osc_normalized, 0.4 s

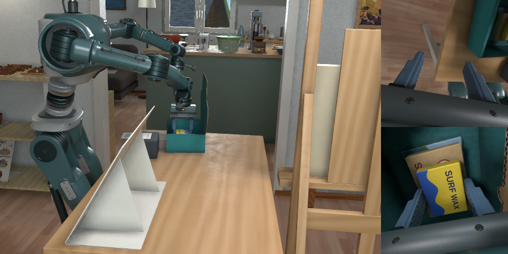R 446 89 50, -1 0 -100, -100 -3 1, 58. L 416 328 163, -3 -25 -97, -12 -96 26, 60. Base. Camera 414 -1687 590, 4 96 -28, 100 -3 2

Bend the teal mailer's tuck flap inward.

[-0.002, 0.000, 0.001, 0.000, 0.000, 0.000, -0.21, 0.000, 0.000, 0.000, 0.000, 0.000, 0.000, -0.10, 0.000, 0.000, 0.000]
